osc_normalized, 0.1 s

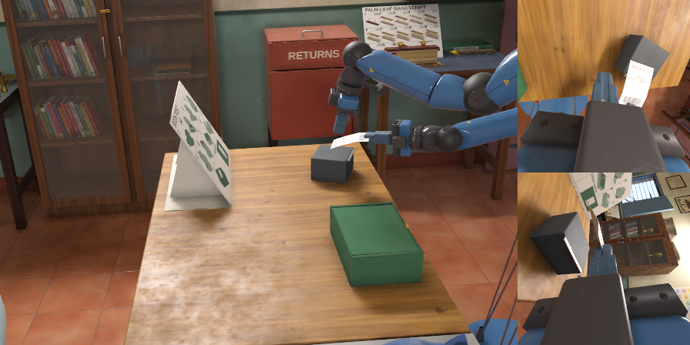R 510 -261 152, 92 -38 -9, 9 -3 100, 0. L 607 -159 217, 17 -25 -95, -4 -97 25, 0. Base. Camera 751 1404 788, 5 -91 -41, -100 -3 -4

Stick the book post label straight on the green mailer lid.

[0.002, 0.149, 0.032, 0.000, 0.006, 0.086, 1.00, 0.003, 0.000, 0.015, -0.013, 0.000, 0.000, 1.00, 0.000, 0.000, 0.000]
